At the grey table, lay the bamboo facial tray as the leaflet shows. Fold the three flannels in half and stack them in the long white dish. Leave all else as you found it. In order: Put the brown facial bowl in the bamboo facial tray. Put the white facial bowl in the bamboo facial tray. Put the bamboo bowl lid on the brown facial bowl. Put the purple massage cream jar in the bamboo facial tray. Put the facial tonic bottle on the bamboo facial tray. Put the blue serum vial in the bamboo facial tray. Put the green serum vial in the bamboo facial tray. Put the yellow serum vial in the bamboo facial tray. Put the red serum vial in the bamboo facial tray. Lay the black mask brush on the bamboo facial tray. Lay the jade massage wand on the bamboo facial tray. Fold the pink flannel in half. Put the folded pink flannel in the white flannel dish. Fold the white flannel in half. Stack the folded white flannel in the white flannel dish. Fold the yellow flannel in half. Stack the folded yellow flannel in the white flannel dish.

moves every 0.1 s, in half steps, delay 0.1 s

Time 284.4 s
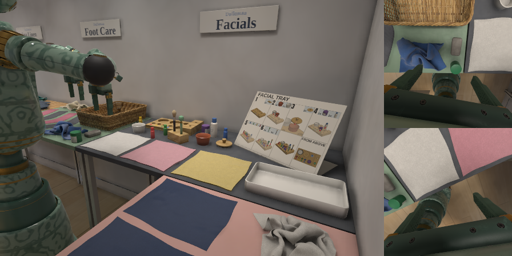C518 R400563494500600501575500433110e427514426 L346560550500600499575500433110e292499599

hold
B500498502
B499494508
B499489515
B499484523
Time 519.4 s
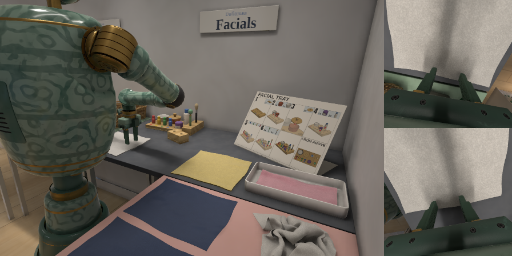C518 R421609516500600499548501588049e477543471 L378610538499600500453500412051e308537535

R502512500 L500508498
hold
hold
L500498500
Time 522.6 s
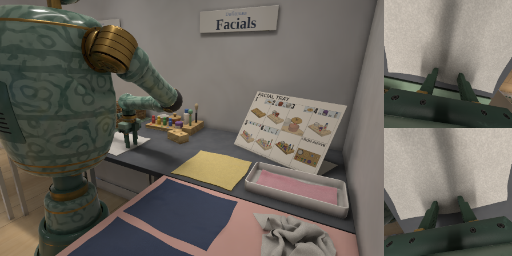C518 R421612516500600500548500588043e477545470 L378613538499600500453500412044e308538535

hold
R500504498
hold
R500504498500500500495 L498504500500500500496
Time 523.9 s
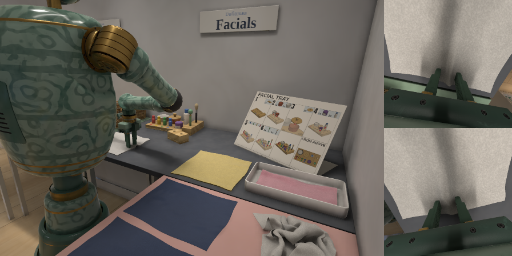C518 R421612516500600500548500588029e477545470 L378613538500600500453500412030e308538535

R502506498
hold
R500504498498500500495 L498504500500500500495
hold
hold
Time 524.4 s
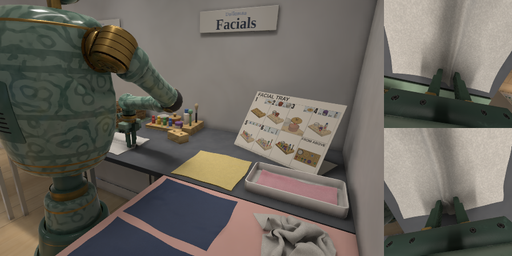C518 R421612516500600500548500588025e477545470 L378613538500600500453500412026e308538535

hold
R502506498500500500496 L498504500500500500496
hold
R502504498
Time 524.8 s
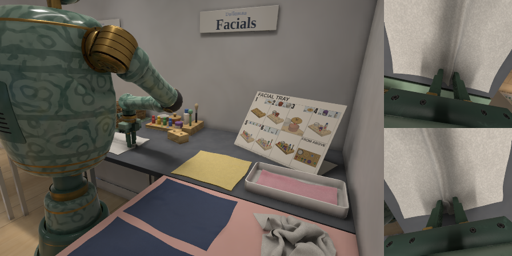C518 R421612516499600500548500588022e477545470 L378613538500600500453500412022e308538535

hold
R502506498498500498496 L498506500500500500496
hold
R502504498 L498504500
R502504498500500500500
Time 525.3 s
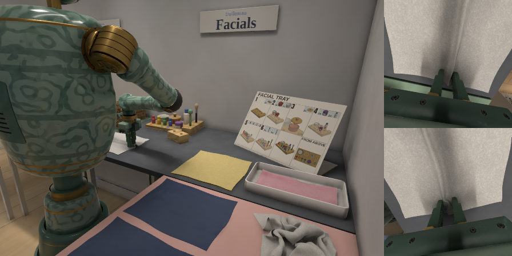C518 R421612516500600500548500588019e477545470 L378613538501600500453500412020e308538534

R502506498500500500495 L498504500500502502495
hold
hold
R502504498
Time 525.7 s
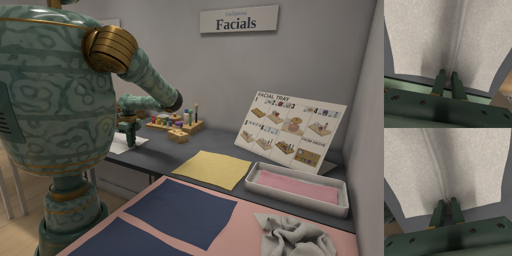C518 R421612516500600500547500588015e477545470 L378613538500600500452500412016e308538535

R502504498498500500495 L498504500500500500495
hold
R502506498500500500497 L498506500500500500497
hold
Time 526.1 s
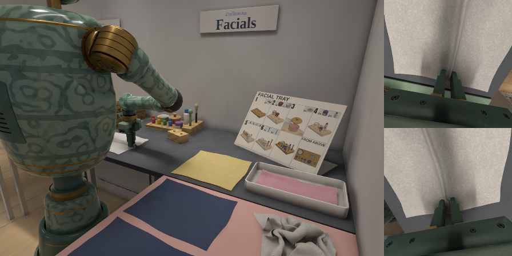C518 R421612516499600500547500588011e477545470 L378613538500600500452500412010e308538535

L498504502
hold
R502504498498500498496 L498504502500500502497
R502504498498500498504
R502506500
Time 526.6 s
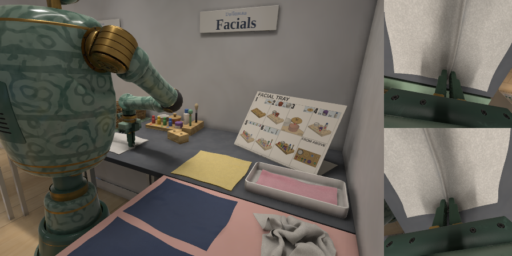C518 R421611516500600500547500588006e477545470 L378613538500600500452500412007e308538535

hold
R502504500500500500490
R502506500
hold
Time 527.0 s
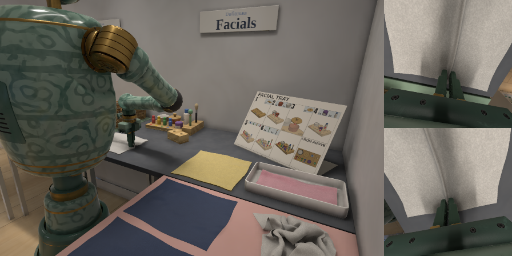C518 R421612516499600500547500588004e477545470 L378613538500600500452500412007e308538535

hold
hold
R502504500
hold
hold
R502506500
hold
hold
hold
hold
hold
hold
R502504500
hold
hold
R504506500
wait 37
R502500500 L500500502
R502494500 L498494502
R502482500 L498482502
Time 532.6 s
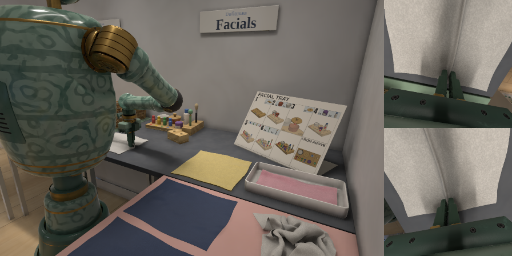C518 R421611516499600500547500588004e478545470 L378612538500600500452500412006e308538535

R502470500 L500470500
R502458498 L500460498
R502450496 L500450498
R502446496500502498500 L500446496500500500500
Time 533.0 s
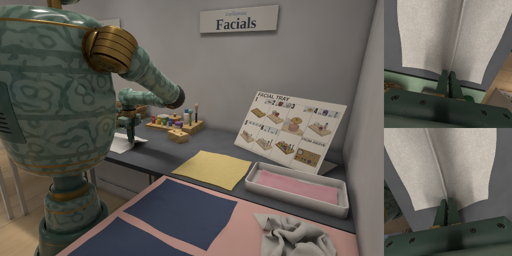C518 R422602515499600500547500588004e480540472 L378604538500600500452500412006e307534536

R503446494 L501446494
R505448491 L505448491
R509448487 L509450489500502500500
R512450482 L512452484
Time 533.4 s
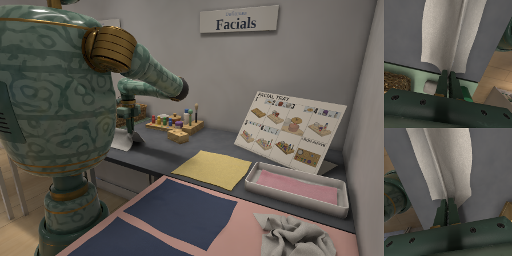C518 R423590513500600500548500588004e484532474 L380592536500600500452500412006e307529539

R516454478 L516454480
R521458473498502500500 L521458475
R527462471 L525464471
R530470468e534482480 L528470468
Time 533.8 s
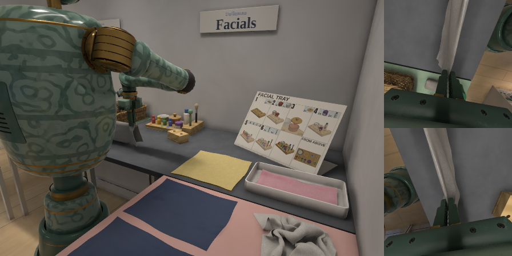C518 R427581508500600500549500587004e491525472 L384582531500600500452500412006e312526542

R532476464 L532474466
R534482462 L534480466
R536486462 L536486465502502500500
R536490462 L538490463
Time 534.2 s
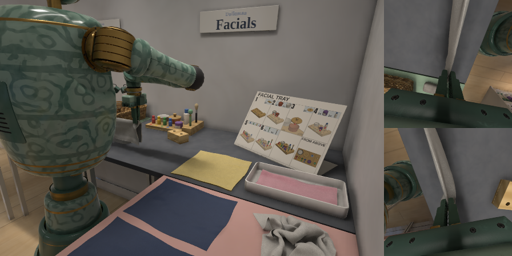C518 R434577501500600500549500587004e498523468 L391578524500600500452500413006e319525545

R535492460498502498500 L538492463
R537494459 L538494465
R540496461 L540494463
R540498461e532502450 L540496463e557508501
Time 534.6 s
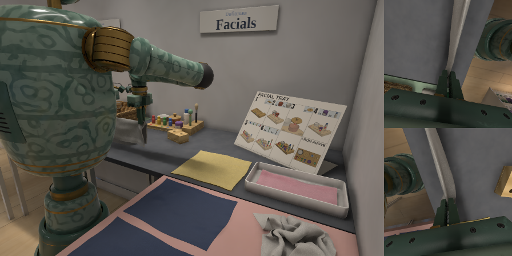C518 R443575492500600500550500587004e508520457 L401576515500600501451501413006e336525548

R538498461 L540500465
R538500461 L538502465
R538502463 L538500465498500498500
R538502463 L540500465
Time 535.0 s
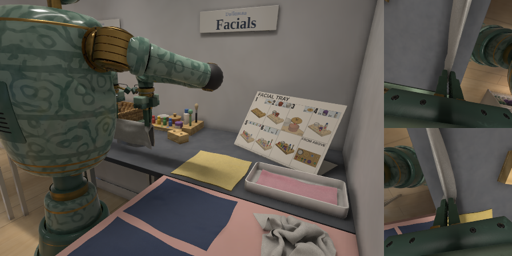C518 R451575484500600500550500587004e513520448 L408577508500600501451501413006e346526547

R540502463 L540502465
R540502461500502500500 L540504463500502500500
R540502461 L540504463e554510481
R540504463 L540504465
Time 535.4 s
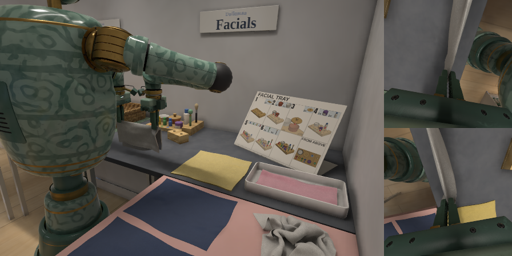C518 R460576476500600500550500586004e518519434 L417577500500600500450500413006e358526545

R538504465 L540504467
R533502470 L535504472
R527502477 L525502477
R516502486 L516500486
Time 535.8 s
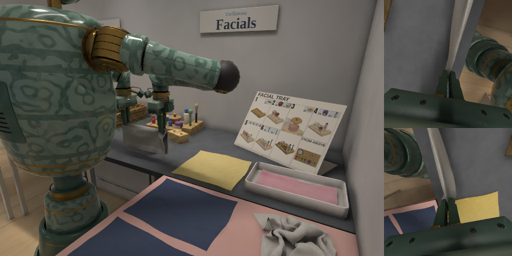C518 R469577469500600500550500586004e521517418 L426578493500600501450500413006e371527540

R509500491 L509500493
hold
L500500498
hold
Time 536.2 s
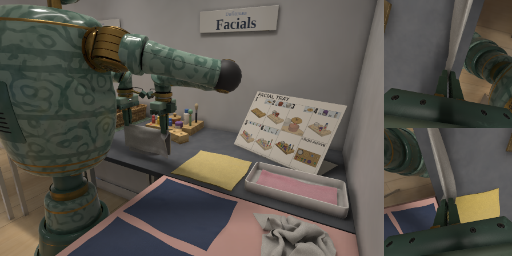C518 R470577468500600500550500586004e521517416 L427578492500600500450500413006e372527539

hold
hold
hold
hold
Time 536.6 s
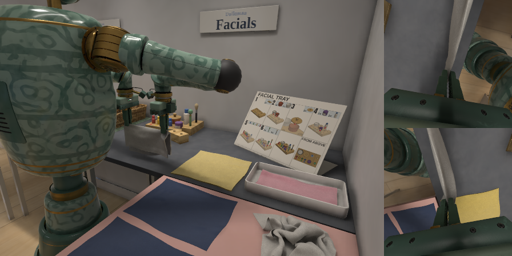C518 R470577468500600500550500586004e521517416 L427578492500600500450500413006e372527539

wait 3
R502500502 L500500502
R505502505 L503502506
R505506509498500500500 L505504509498500500500
R508508513 L508508515
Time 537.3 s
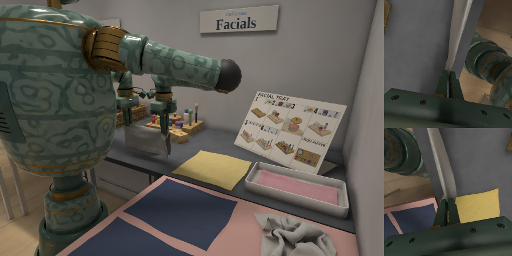C518 R470577468500600500550500586004e521517416 L428579492500600500450500413006e372528539

R512510519496500502500 L511512521498500502500e494516497
R515514524496500502500 L513514523496500502500
R515516526496500502500 L513514525494500503500
R515516524496500502500 L513514525494500503500
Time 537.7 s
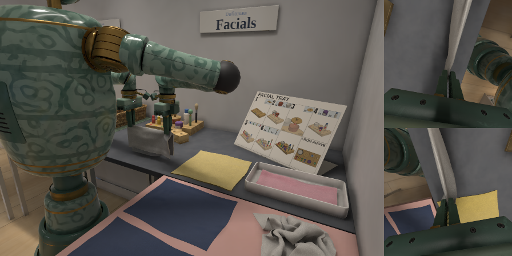C518 R473580473499600497550503587004e521518420 L431581497499600497450497413006e370531539

R515516524496500502500 L513516525496500502500
R515516524494500503500 L513518523496500502500
R515518524494500503500 L513518523494500503500
R515518522496500502500 L513518525494500503500
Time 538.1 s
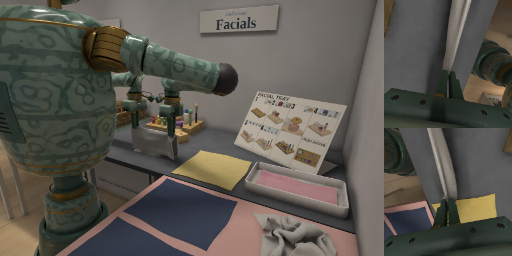C518 R476584478496600493550508586004e520520423 L433585502497600494450493413006e370533538

R515518522496500502500 L513518525497500504500
R515520522494500503500 L513518523497500504500
R515520522494500503500 L513520523496500502500
R515520522496500502500 L513520523496500502500
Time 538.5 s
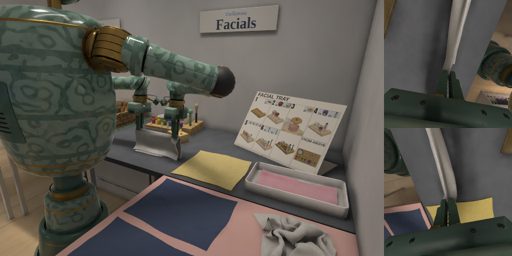C518 R480589484494599489550513586004e518523428 L437590508494599489451487414006e371536536

R515520520496500500500 L513520523494500503500
R513522521494500501500 L513520521494500503500
R513522521494500503500 L511522521496500502500
R515522520496500502500 L511522523496500502500
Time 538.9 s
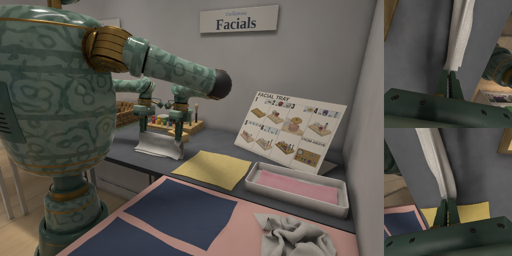C518 R482593489492599485549517585004e517525432 L440594513492599485451483415006e372537534

R515522520496500502500 L513520523496500502500
R515522520496500502500 L513522523
R513522521496500500500 L513524521498500500500
R513522521496500500500 L511522521496500502500
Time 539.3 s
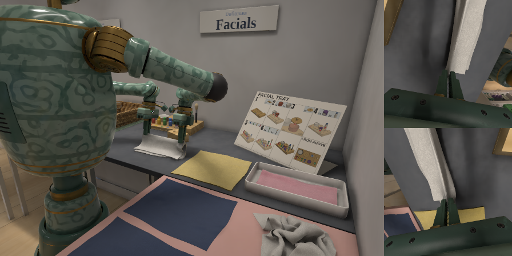C518 R485598494489598482549521585004e515528436 L442599518490598482451480415006e375539532

R515522520 L511522523496500502500
R515524520498500500500 L513524521498500502500
R514524518496500500500 L513524521498500502500
R512522519 L511522521498500500500
